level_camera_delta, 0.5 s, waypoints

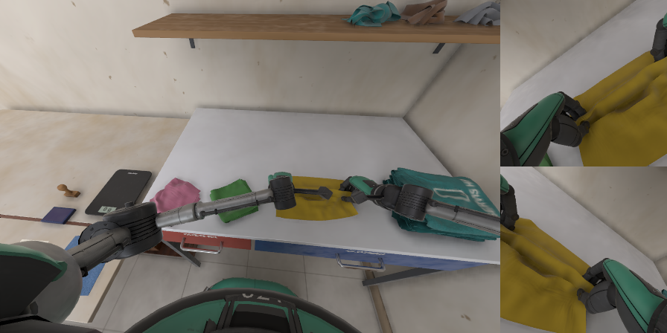R 327 519 296, -9 99 7, 1 -7 100, 0, tips 17 45 121, 22 58 124, 4 55 123, -12 55 121, -28 57 109. L 120 519 310, 11 99 3, -11 4 -99, 0, tips 17 -46 120, 21 -60 125, 4 -58 123, -12 -56 121, -28 -59 110. Base. Head 6 46. Camera 1353, -1 76 65, 100 1 0

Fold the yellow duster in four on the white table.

R501501501499500500501t501521490i498483495m500494498r500497500l500497500 L500502501499500500500t501482491i499518494m501508498r499503501l500503500 B500500500
